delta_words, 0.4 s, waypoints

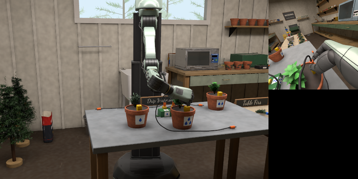R 309 371 1387, 35 67 66, 91 -7 -41, 4, tips 18 39 148, 21 71 150, 8 54 75, -13 52 67. Base. Camera 543, 0 21 98, 100 0 0

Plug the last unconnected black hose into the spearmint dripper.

R down 6 close 4t503516496i503486495m500500501r500499500 B500500500
